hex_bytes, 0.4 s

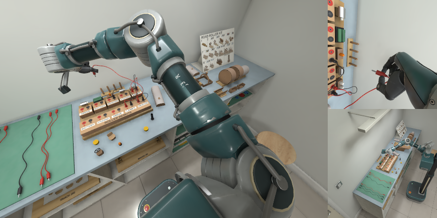R -356 325 513, 44 61 66, -87 12 47, 1, tips 18 35 106, 19 57 108, 6 45 63, -11 43 56, -22 41 51. Base. Head -36 52. Camera 1396, 0 79 62, 100 0 0

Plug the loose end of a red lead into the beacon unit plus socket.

BDD8D5AB488975796FFFF7FF7D28117FD822811800800800800800800800800800800800800800800
